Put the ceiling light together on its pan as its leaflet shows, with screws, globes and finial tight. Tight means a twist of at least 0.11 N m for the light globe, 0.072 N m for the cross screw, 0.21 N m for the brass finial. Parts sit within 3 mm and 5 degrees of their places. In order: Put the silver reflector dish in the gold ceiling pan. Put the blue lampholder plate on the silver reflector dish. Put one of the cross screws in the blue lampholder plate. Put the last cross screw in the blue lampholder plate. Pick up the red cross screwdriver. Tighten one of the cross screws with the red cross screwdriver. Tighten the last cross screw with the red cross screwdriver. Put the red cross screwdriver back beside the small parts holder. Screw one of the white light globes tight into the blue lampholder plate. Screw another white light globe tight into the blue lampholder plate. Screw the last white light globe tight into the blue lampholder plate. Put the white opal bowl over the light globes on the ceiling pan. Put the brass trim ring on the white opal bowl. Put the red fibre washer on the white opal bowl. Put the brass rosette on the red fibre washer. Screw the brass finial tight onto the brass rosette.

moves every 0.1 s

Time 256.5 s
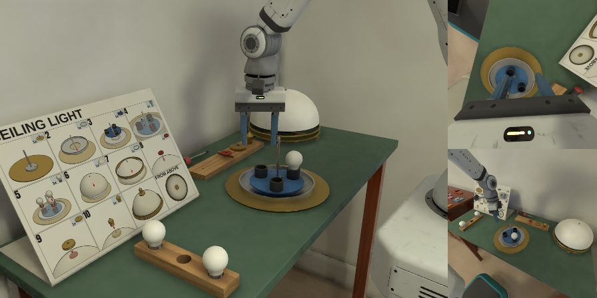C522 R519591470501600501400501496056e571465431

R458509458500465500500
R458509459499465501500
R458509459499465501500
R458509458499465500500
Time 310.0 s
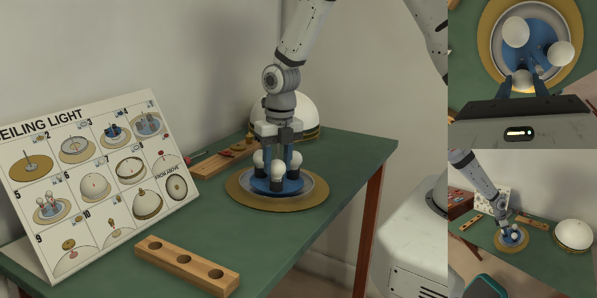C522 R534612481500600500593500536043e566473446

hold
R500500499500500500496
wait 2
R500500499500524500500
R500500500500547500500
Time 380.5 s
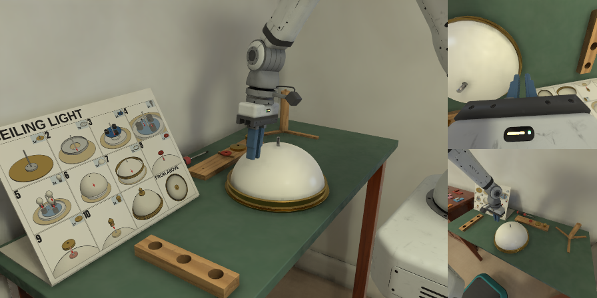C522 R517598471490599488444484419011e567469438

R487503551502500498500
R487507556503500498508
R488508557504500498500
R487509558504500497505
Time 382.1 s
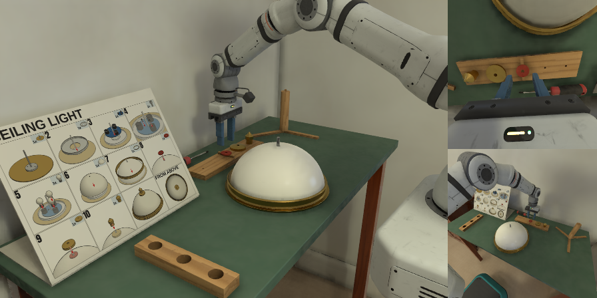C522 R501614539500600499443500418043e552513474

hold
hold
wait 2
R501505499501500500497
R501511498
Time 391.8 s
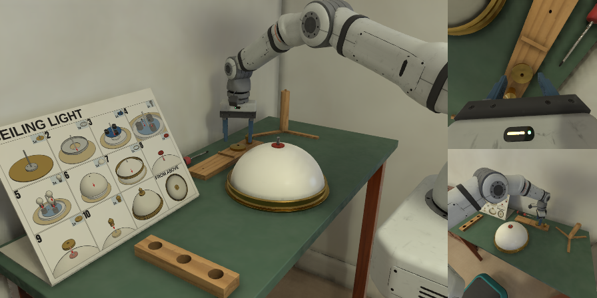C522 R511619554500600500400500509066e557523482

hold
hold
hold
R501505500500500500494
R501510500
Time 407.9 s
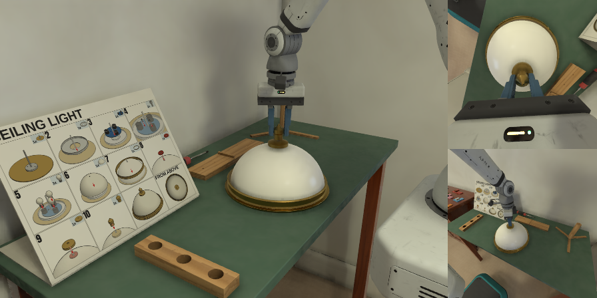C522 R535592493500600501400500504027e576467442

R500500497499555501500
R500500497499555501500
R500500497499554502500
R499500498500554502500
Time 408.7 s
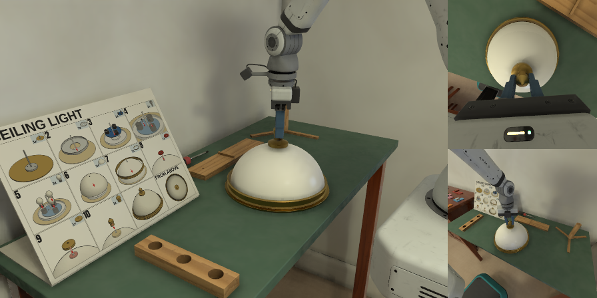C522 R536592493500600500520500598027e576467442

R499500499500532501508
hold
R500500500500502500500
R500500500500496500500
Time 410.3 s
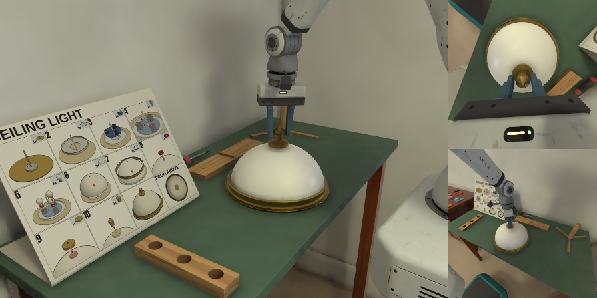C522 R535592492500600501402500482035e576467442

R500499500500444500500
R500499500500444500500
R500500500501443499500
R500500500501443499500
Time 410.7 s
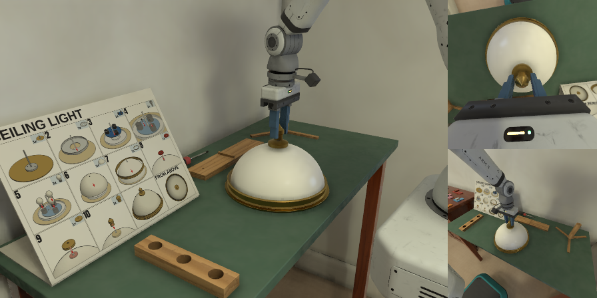C522 R535592492500600500448500415035e576467442

R500500500500444499500
R500500500500444500500
R500500500500443500500
R500500500500443500500
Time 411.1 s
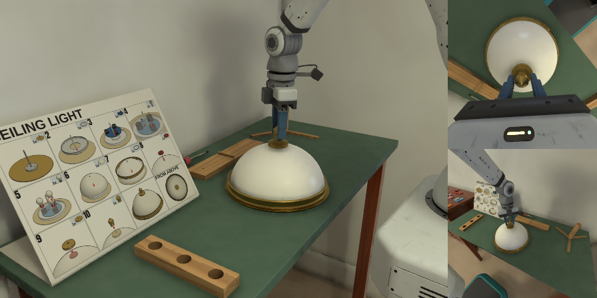C522 R535592492500600500519500402035e576467442

R500500500500444500500
R500500500501444500500
R501499500501443500500
R500499499501443499500
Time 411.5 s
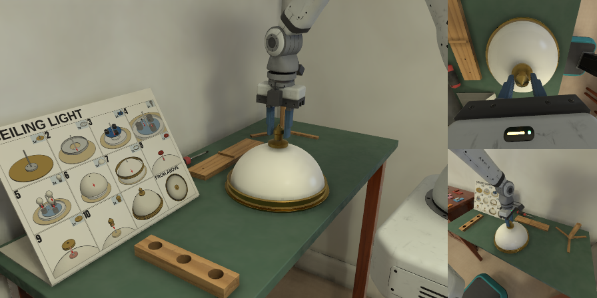C522 R535592492500600500591500458035e576467442

R500500500500444499500
R500500500500448500465
R501500500500467500500
R500500500500488500500
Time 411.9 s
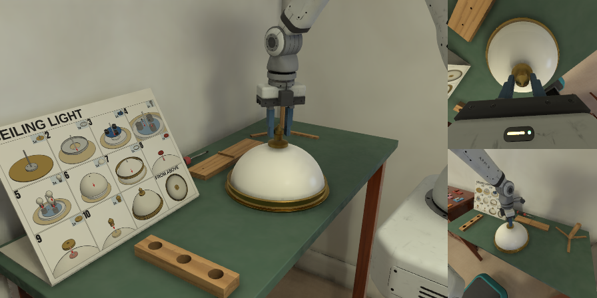C522 R535592492500600500596500526029e576467442

hold
R500500500
hold
hold
hold
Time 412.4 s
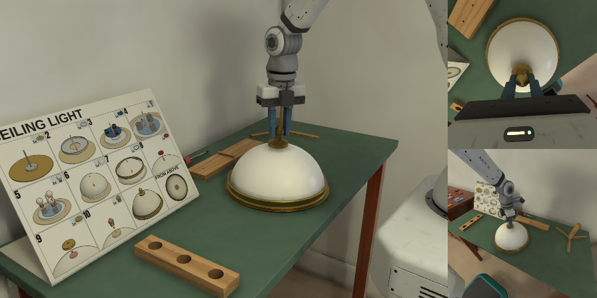C522 R535592492500600500596500528027e576467442

R500500500500523500500
R500500500500547500500
R500500500500556501500
R500500500500556501500
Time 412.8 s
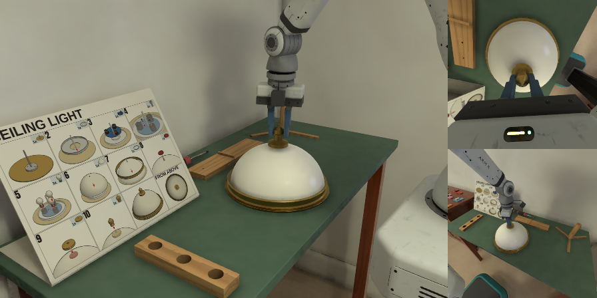C522 R535592492500600500593500464027e576467442

R501500500500556501500
R501500500500557501500
R501500500500557501500
R502500500500557501500
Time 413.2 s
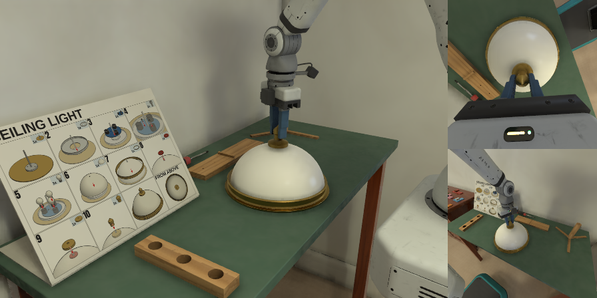C522 R535592493500600500545500411027e576467442

R502500499500556501500
R502500499500556500500
R502500499499557500500
R502500498499557500500
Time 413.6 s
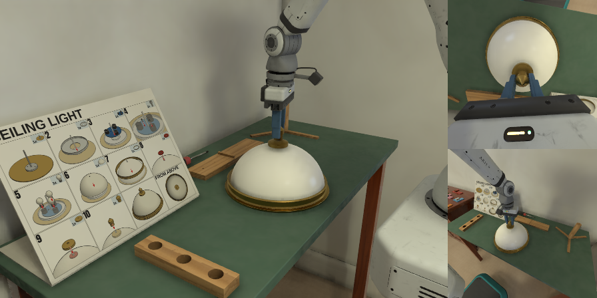C522 R535592493500600501463501407027e576467442

R502500498499557500500
R502500498499556501500
R501500498499556501500
R501500497499557501500
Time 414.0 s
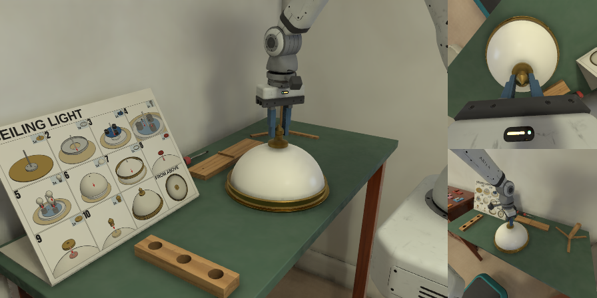C522 R535593493500600501403501476027e576467442

R501500497499557501500
R501500497499556501500
R500500497499556501500
R500500497499557501500
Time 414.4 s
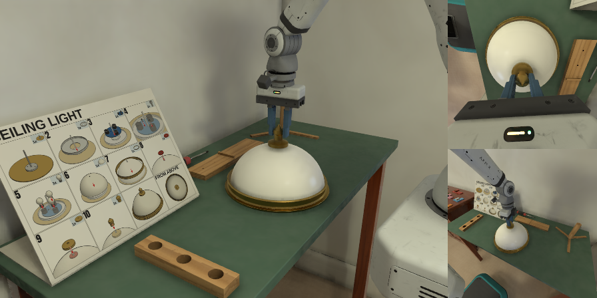C522 R535593493501600501417500556027e576467442

R500500497500557501500
R499500498500556501500
R499500498500556501500
R499500498500557501500
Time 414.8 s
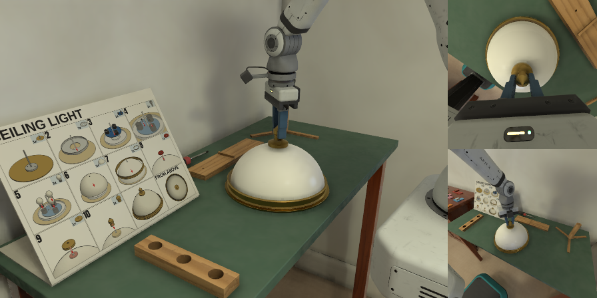C522 R536593493501600500477500597027e576467442

R499500498500557501500
R499500499500553501515
R499500499500533501508
hold
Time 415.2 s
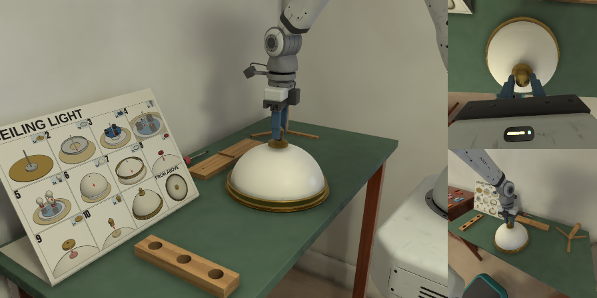C522 R535593492501600500547500589037e576467442

hold
R500499500500496501500
R500500500500477500500
R500500500501456500500
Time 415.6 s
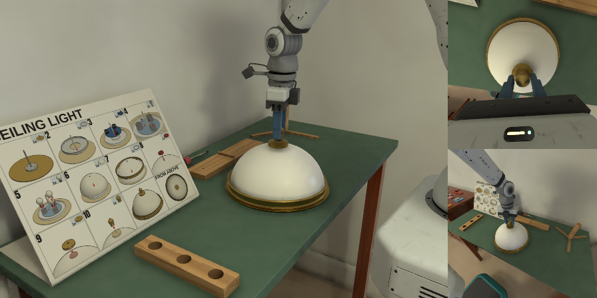C522 R535593492500600500525500597035e576467442

R500500500501445500500
R500499500500444500500
R500500500500444499500
R500500500500443499500
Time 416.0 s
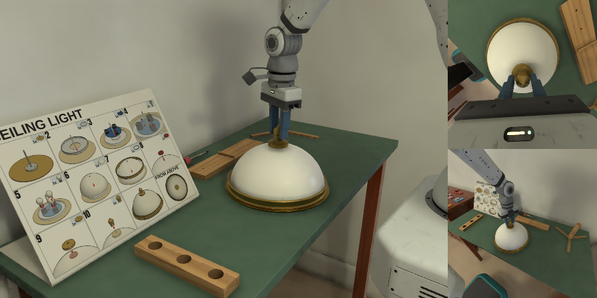C522 R535593493500600500454500589035e576467442

R500500499500443500500
R501500500500444500500
R501500500500444500500
R500500500500443499500
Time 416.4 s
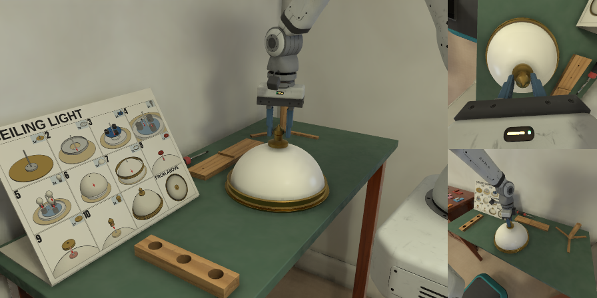C522 R535593492500600500401500514035e576467442

R500499500501443499500
R500500500501444500500
R500500500500444500500
R500500500500443499500
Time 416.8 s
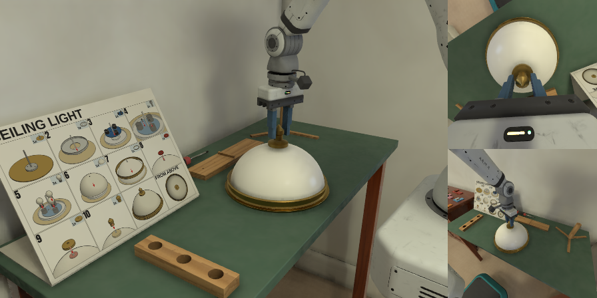C522 R535593492500600500417500444035e576467442

R500500500500443499500
R500500499500444500500
R500499500500444500500
R500499500501444500500
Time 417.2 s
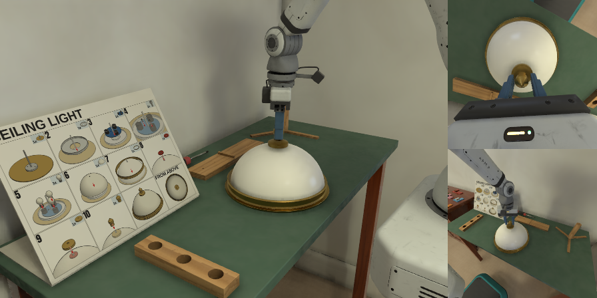C522 R535593492500600500487500401035e576467442

R500500500501443500500
R500500500500443499500
R501500500500444499500
R500500500500444500500
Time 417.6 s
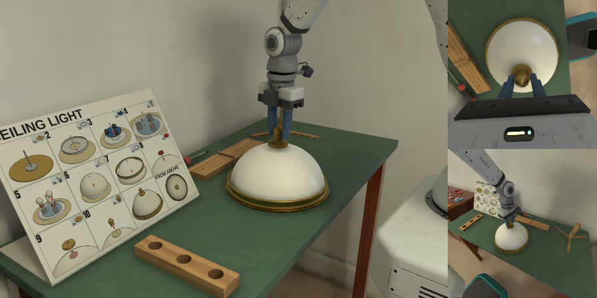C522 R535593492500600500573500432035e576467442

R500500500501443500500
R500500500501443500500
R500499500500444499500
R500499500500448499465
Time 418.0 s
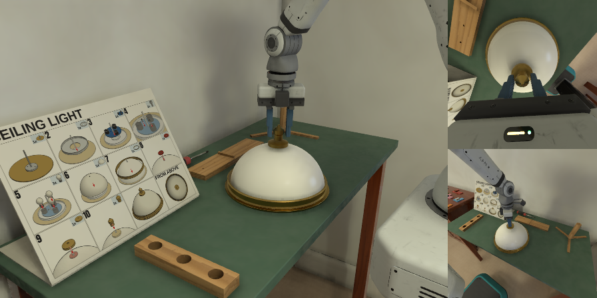C522 R535593492501600500600499508035e576467442

R500500500500467500500
R500500500500488500500
hold
R500500500
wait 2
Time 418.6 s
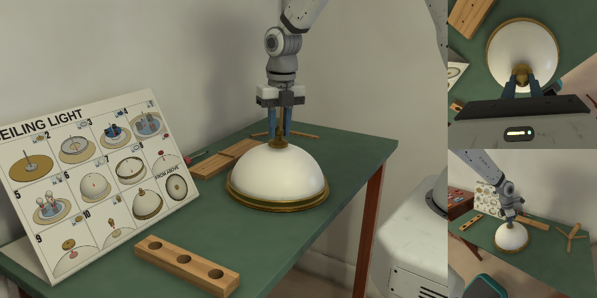C522 R535593492500600500596500528027e576467442

hold
R500500500500523501500
R500500500500547501500
R500500500500556500500
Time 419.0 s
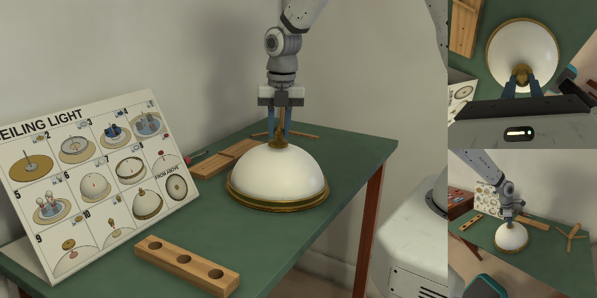C522 R535593492500600500599500484027e576467442

R500500500500556501500
R501500500500556501500
R501500500500557501500
R501500500500557501500
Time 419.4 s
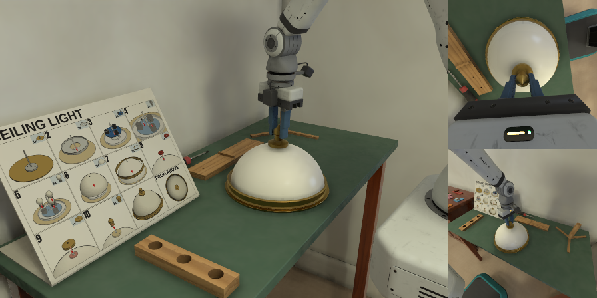C522 R535593493500600500554500416027e576467442

R501500499500556501500
R501500499500556501500
R502500499500557501500
R502500499500557500500
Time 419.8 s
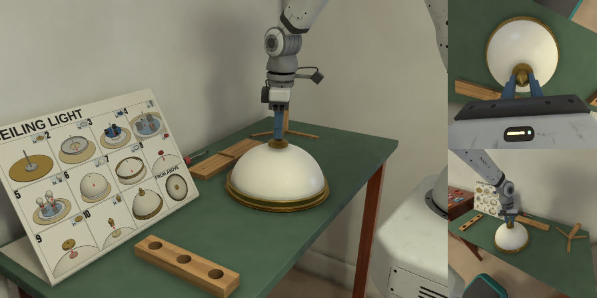C522 R535593493500600501473501404027e576467442

R502500498499557500500
R502500498499557500500
R501500498499556500500
R501500498499556501500
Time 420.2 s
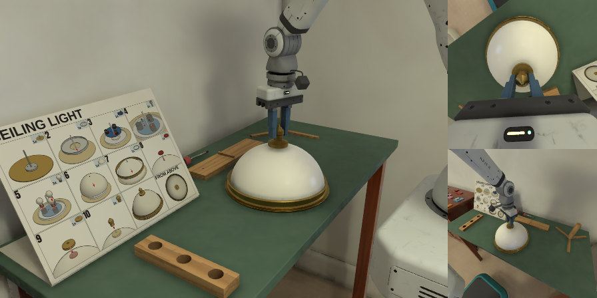C522 R535593493501600501410501456027e576467442

R501500498499557501500
R501500497499557501500
R501500497499556501500
R500500497499556501500
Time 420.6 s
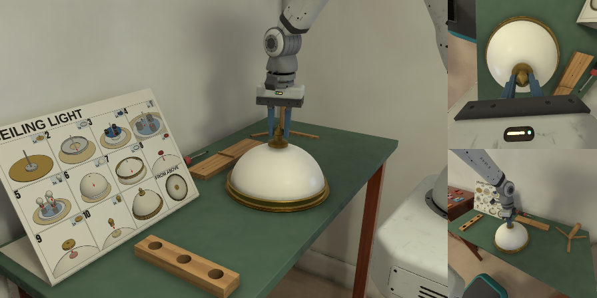C522 R535593493501600501404501528027e576467442

R500500498500557501500
R500500498500557501500
R500500498500556501500
R499500498500556502500
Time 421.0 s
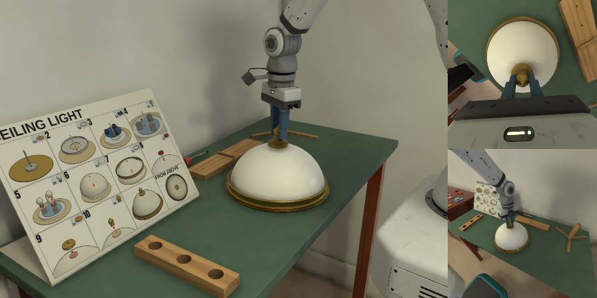C522 R535593493501600500457500590027e575467442

R499500498500557501500
R499500498500557501500
R499500499500553501514
R499500499500533501508
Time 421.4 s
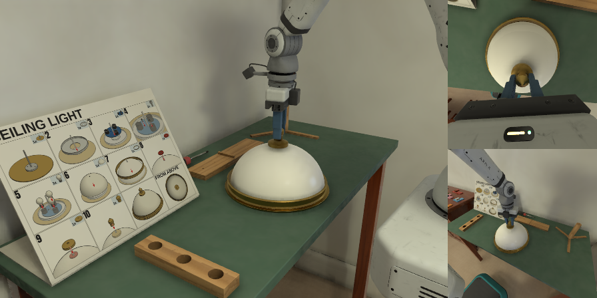C522 R535593493500600500543500590027e576467442

R499500499500512500500
hold
R500500500500496500500
R501499500500476500500
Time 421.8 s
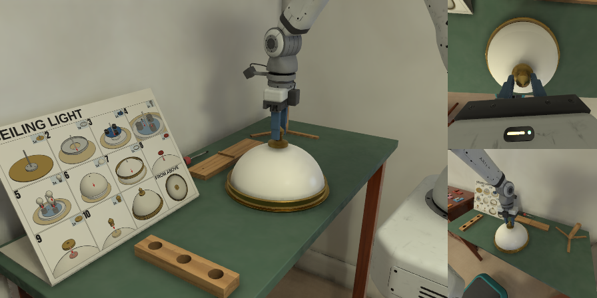C522 R535593492501600500541500591035e575467442

R500499500500455500500
R500500500500445500500
R500500500500444500500
R500500500500444500500
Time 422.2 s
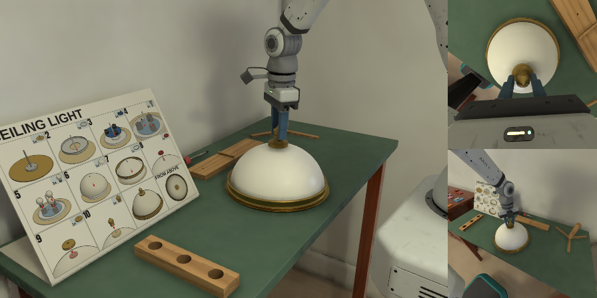C522 R535593492500600500463500593035e576467442

R500500500500443500500
R500500500500443500500
R500500500500444500500
R500499500501444500500
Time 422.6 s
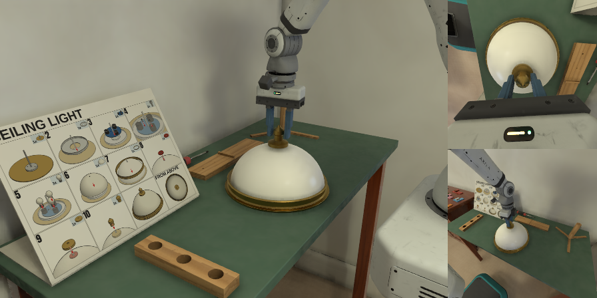C522 R535593492500600500410500544035e576467442

R500500500501443500500
R501500499500443499500
R501500500500444499500
R500500500500444500500
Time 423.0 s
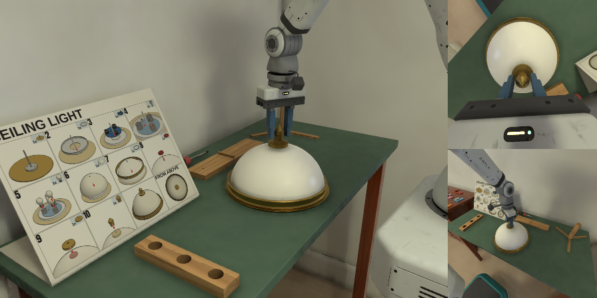C522 R535593492500600500407500462035e576467442

R500500500500444500500
R500500500500443499500
R500499500501443499500
R500499500501444500500
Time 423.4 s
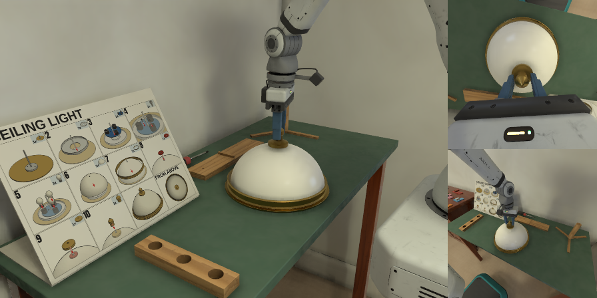C522 R535593492500600501477501403035e576467442

R500500500500444500500
R500500500500443499500
R500500500500443499500
R500499499500444500500
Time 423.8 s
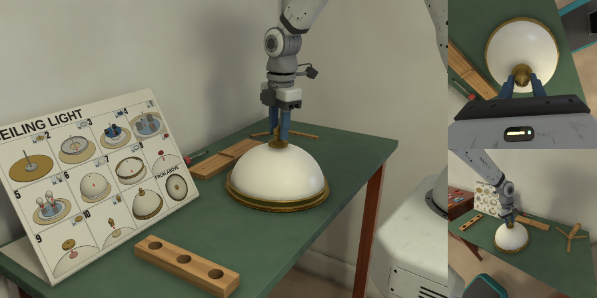C522 R535593492501600500557500418035e575467442

R500500500500444500500
R500500500501444500500
R500500500501443500500
R501499500500443500500
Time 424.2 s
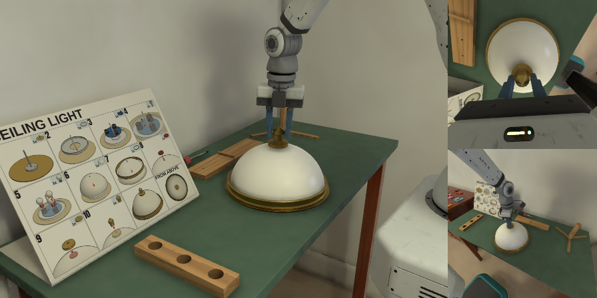C522 R535593492500600501599500488035e576467442

R501500500500448500465
R500500500500467500500
hold
R500500500500498500500
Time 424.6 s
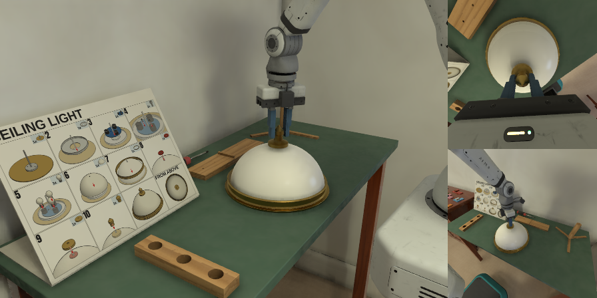C522 R535593492500600500596500528027e576467442

hold
hold
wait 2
R500500500500524500500
R500500500500547500500
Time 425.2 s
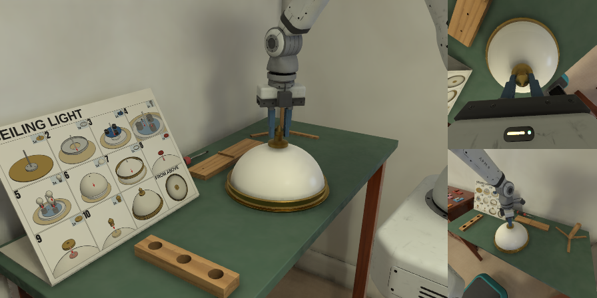C522 R535593492500600500599500515027e576467442

R500500500500556500500
R501500500500556500500
R501500500500556501500
R501500500500557501500
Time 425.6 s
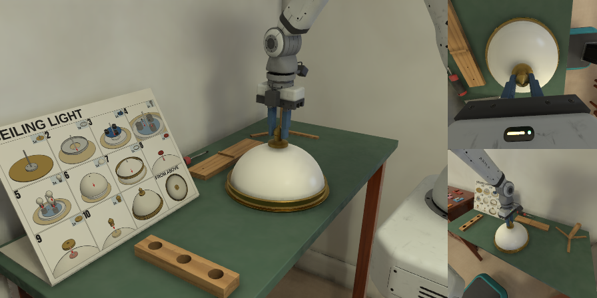C522 R535593493500600500570500429027e576467442

R501500500500557501500
R501500499500556501500
R502500499500556501500
R502500499500557501500
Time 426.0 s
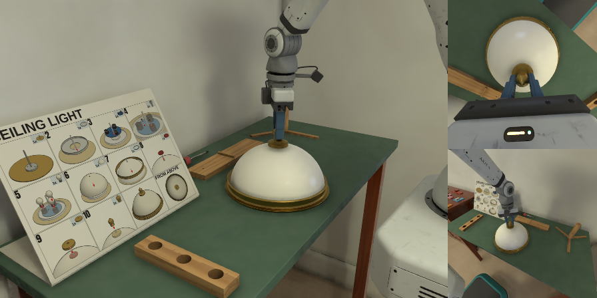C522 R535593493500600501494501400027e576467442

R502500499499557500500
R502500498499557500500
R502500498499557500500
R501500498499556501500
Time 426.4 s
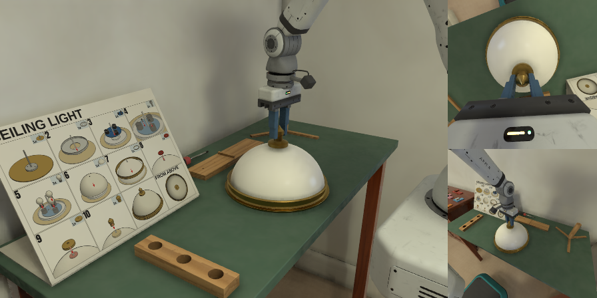C522 R535593493501600501421501439027e575467442

R501500498499556501500
R501500498499557501500
R501500497499557501500
R501500497499556501500
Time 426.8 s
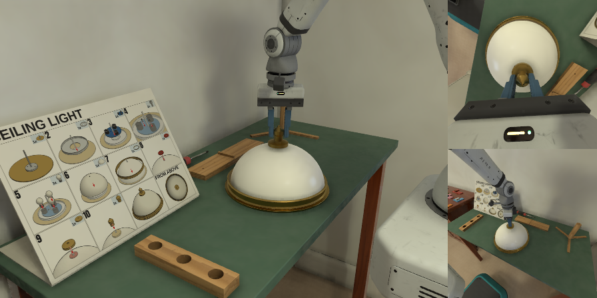C522 R535593493501600501402501518027e575467442

R500500497499556501500
R500500497500557501500
R500500498500557501500
R500500498500556502500
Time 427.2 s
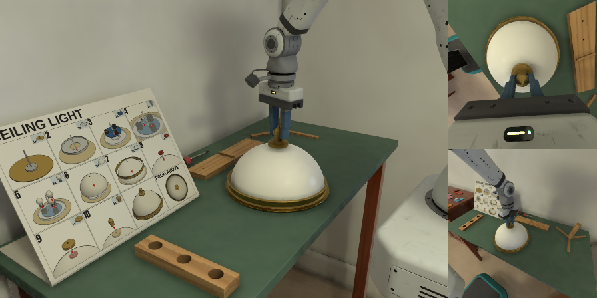C522 R536593493501600500448500585027e575467442

R499500498500556502500
R499500498500557501500
R499500498500557501500
R499500499500553501515
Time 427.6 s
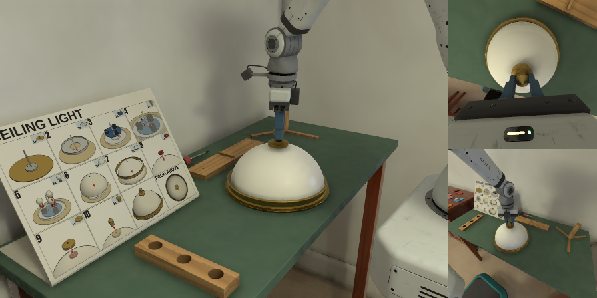C522 R535593493500600500529500596027e576467442

R499500499500533501508
R499500499500512500500
hold
R500500500500496500500
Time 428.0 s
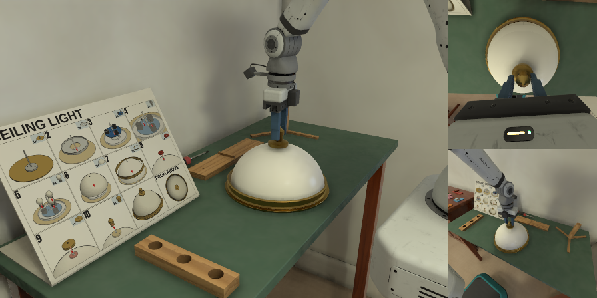C522 R535593492501600500547499588035e575467442

R501500500500478500500
R500500500500458500500
R500499500500449500500
R500499500500447500500
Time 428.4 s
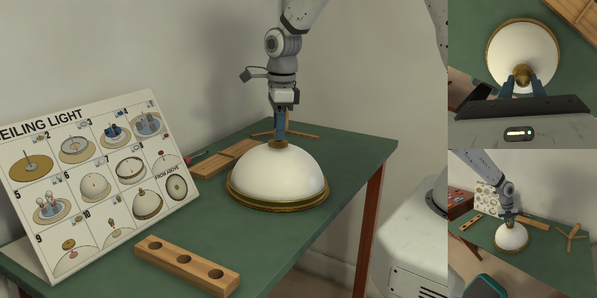C522 R535593492500600500488500599035e575467442

R500500500500447500500
R500500500500447500500
R500500500500447500500
R500500500500447500500
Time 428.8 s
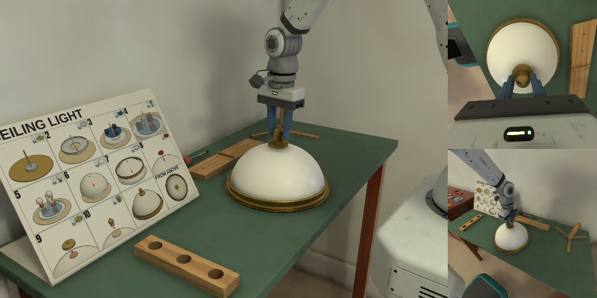C522 R535593492500600500421500561035e576467442

R500500500501447500500
R500500500501447499500
R501499500500447499500
R500500500500447499500
